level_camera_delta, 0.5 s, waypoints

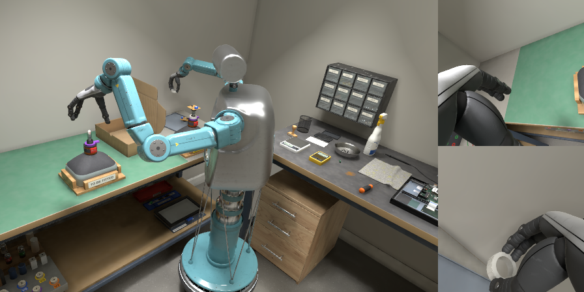R -210 685 2030, 0 100 1, -71 -1 70, 36, tips 15 21 125, 24 72 125, 7 72 125. L -392 489 1028, 0 100 0, 100 0 -9, 96, tips 15 12 123, 21 -106 124, 4 -106 125. Base. Camera 909, 6 47 88, 99 -12 0

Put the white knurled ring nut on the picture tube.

R487395453500442500485t501511498i499495499m500495498 L500500500 B500500500
